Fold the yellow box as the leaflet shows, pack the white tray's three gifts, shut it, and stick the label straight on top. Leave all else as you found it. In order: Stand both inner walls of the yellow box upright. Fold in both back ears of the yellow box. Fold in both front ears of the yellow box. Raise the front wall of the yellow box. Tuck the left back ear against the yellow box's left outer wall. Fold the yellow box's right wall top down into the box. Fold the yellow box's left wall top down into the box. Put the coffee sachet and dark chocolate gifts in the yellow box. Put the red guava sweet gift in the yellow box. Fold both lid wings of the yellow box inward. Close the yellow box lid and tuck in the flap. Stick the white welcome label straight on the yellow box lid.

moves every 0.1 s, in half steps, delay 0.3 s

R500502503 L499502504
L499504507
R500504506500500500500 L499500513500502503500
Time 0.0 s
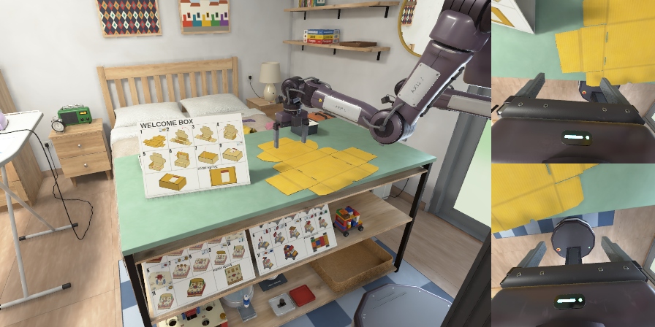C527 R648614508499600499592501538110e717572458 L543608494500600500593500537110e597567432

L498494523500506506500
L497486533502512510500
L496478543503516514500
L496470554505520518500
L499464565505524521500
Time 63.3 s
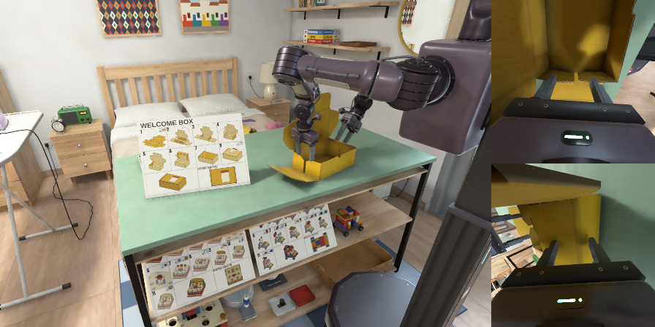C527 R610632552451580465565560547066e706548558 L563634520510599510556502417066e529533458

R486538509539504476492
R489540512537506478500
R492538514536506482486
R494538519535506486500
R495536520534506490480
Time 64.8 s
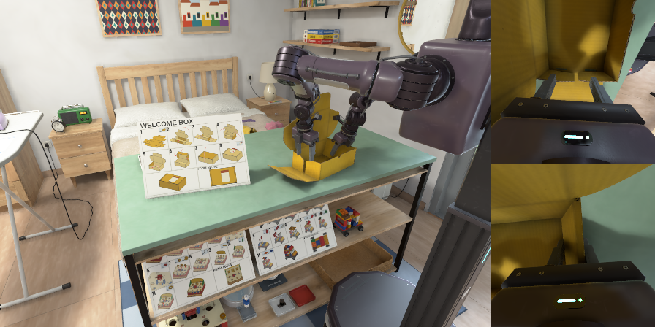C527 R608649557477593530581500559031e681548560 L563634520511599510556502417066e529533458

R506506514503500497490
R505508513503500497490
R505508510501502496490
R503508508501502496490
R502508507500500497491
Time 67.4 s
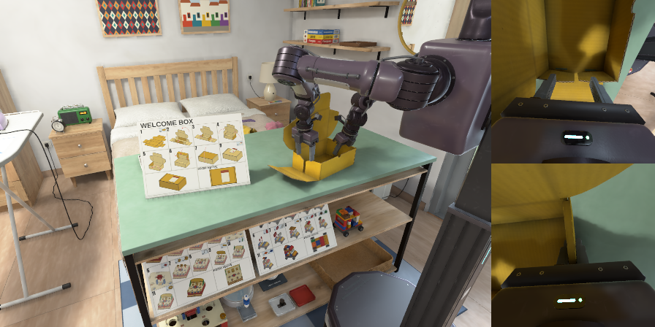C527 R610650559477593531581500559010e683548560 L563634520511599510556502417067e529533458

R496534502
hold
hold
hold
R497524503 L493496490496496496460
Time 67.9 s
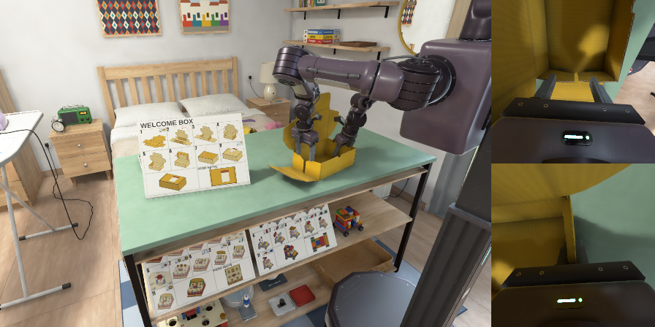C527 R610651559478593530581500559010e683549560 L563634520511599510556502417067e529533458

R497514503 L488468481497490492460
L478458477497472483460
R497512503 L466466469492454476460
L456482465489444473460e473496403
L451492465485438472460e479502406
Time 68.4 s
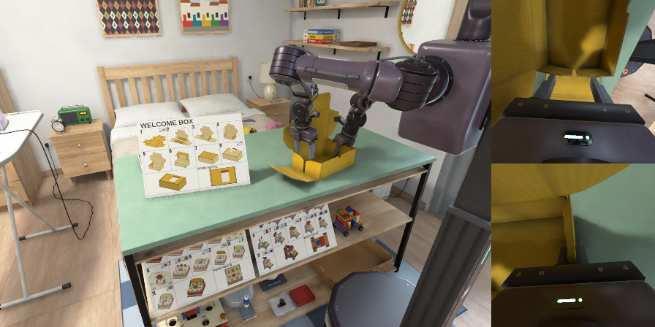C527 R610651559478593529581500559010e683549560 L562629517514598510561499421068e527532454

L449496466486436471460e483508399
L449498466486438471469
L449498466486438471500
L448498468486438471500
L447498469486438471500
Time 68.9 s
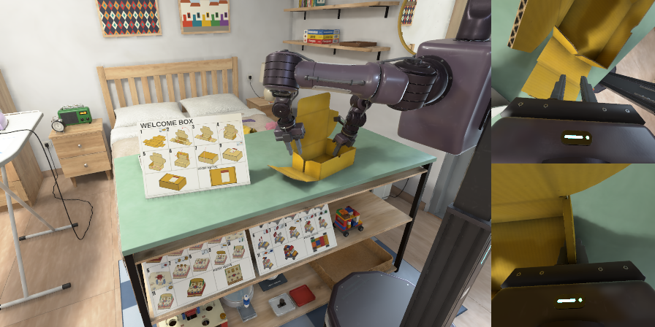C527 R610651559478593529580500559009e683549560 L549624507533593514590473467022e521533435

L445498471488438472500
L448502471486436474500
L451510473486440474500
L458540477494462478500
L464568480501482484500
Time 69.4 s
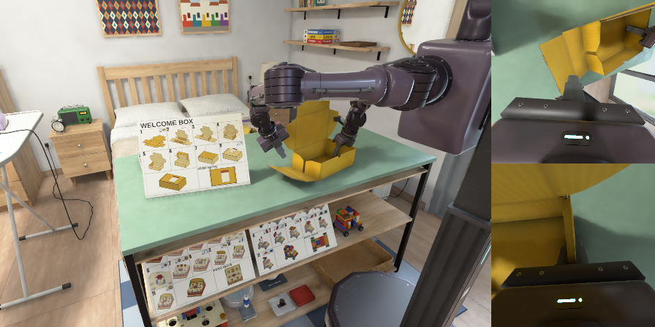C527 R610651559478593529580500559009e683549560 L535622497546585527581448526000e520538417

L473574485504494490500e506508470
L483562492504498493500
L490538499503500497500
hold
L497506503
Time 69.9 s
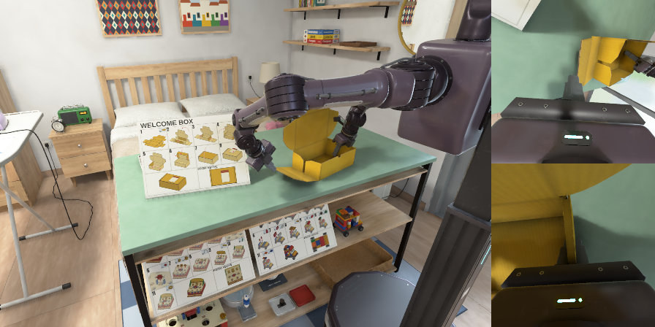C527 R609651559478593529580500559009e683549560 L526635491551577537563437545000e521543411

hold
L499512504
L505544510
L515576517
L538562533
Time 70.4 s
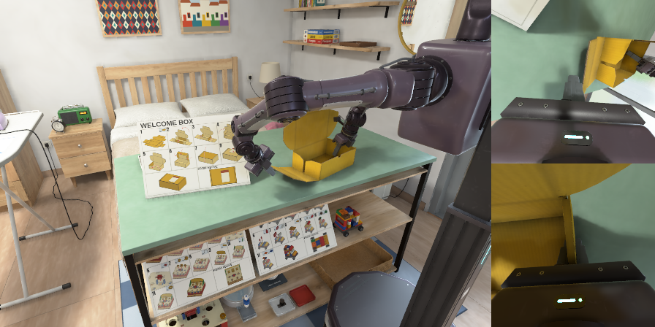C527 R609651559478593529580500559009e683549560 L526638490552577538562436545000e521544413

L555524546
L549482541
L531454526500500500534
L510456512
L500470506500500500540
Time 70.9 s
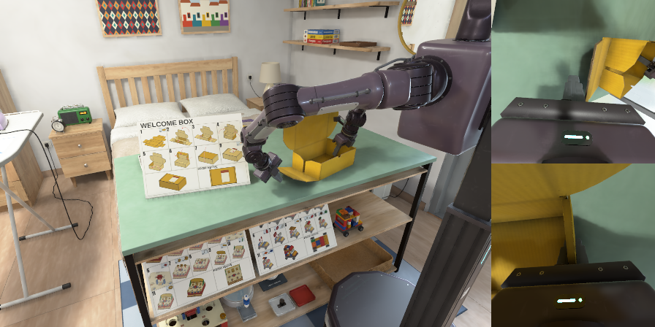C527 R609651559478593529580500559009e684549560 L536648498552577538562436545000e521550419

L503478508499500499540
L513478515499500499540e504476463
L526472525500500500540
L538470533500500500539
L545474537500500497500
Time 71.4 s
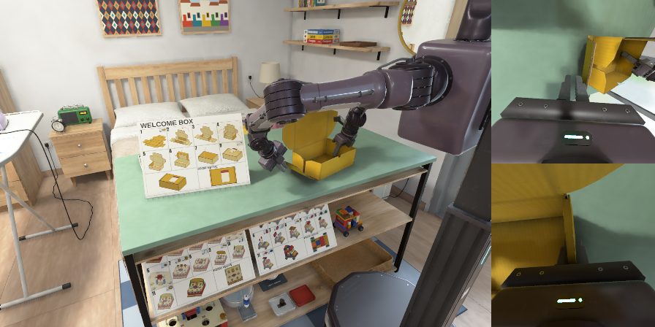C527 R609651559478593529580500559009e683549560 L539637500552577538562436545016e521546416

L548480540
L549486541501502496500
L551492542504502496500
L551502542503500497500
L548510540e499500501
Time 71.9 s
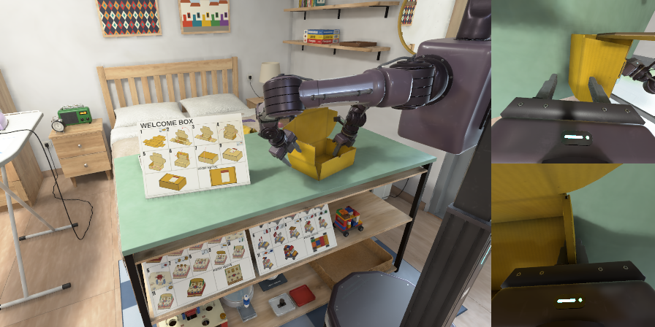C527 R609651559478593529580500560009e683549560 L551629509553576538561435545062e520544418

L542520537499500501500e500496506
L538528533496500504506
L533528529489500512500
L531526526484502523513
L521526522484500534500
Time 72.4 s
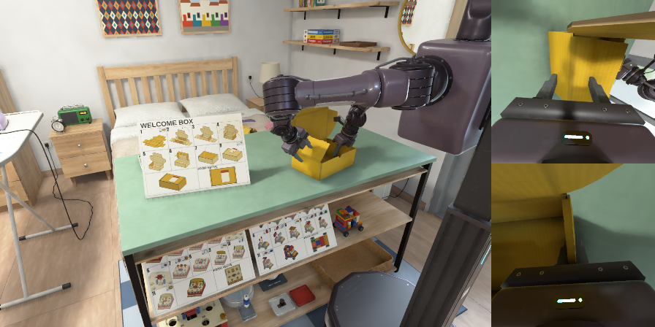C527 R609651559478593529580500560009e683549560 L564630519553575539561434544061e520546427

L510528518487498540510
L502532516489498544500
L496536513490498546491e513482551
L492538512490496543500e516482553
L488540510493494540487
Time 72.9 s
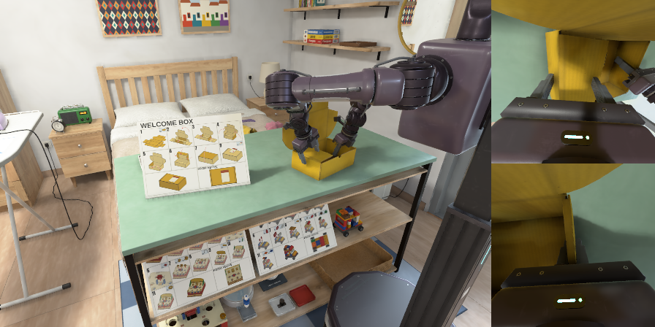C527 R610651559478593529581500559009e683549560 L570636523530591530575459552075e522546441

L486538512497494538500
L488538513501494534493
L486538512507494528500e512518519
L488534510509496520493e506530500
L488526507506498511500
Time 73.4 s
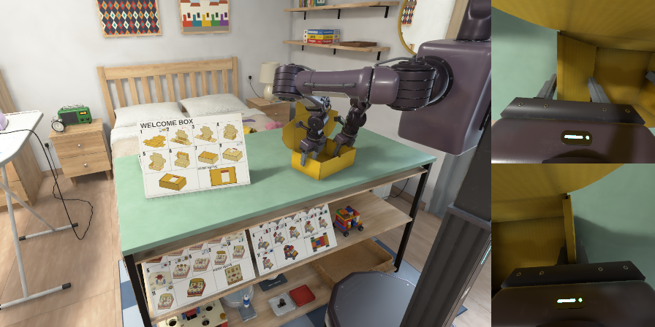C527 R610651559479593530581500559009e683549560 L568644525491596525582493557057e529545459

L490524505504500504490
L487516499504500501490
L489512498503500500490
L486508495500500500480
L486504495499500499490
